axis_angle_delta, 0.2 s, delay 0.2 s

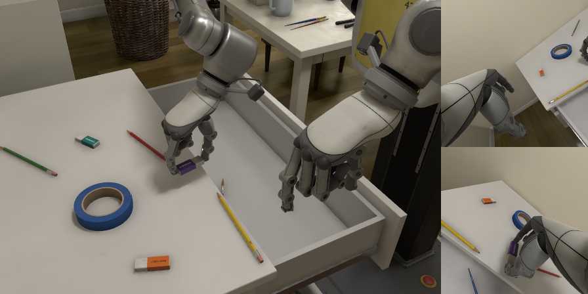R 641 40 210, -1 0 -100, 100 9 -1, 35, tips 13 17 134, 17 86 136, 7 48 68, -11 47 60. L 578 346 363, 0 0 -100, -100 0 0, 55, tips 11 -2 134, 16 -100 135, 7 -47 81, -11 -44 71. Camera 888 682 777, -35 -71 -61, -90 44 0

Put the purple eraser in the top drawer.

right position: -7.2 1.5 -0.2; rotation: 0.00 -0.01 1.00 6.4; gripper: 1.9; thumb: 0.1 1.5 -0.2; index: 0.1 -1.6 -0.2; middle: 0.0 0.0 0.0; ring: 0.0 0.0 0.0
left position: 0.0 0.0 0.0; gripper: 5.5; thumb: 0.0 0.0 0.0; index: 0.0 0.0 0.0; middle: 0.0 0.0 0.0; ring: 0.0 0.0 0.0
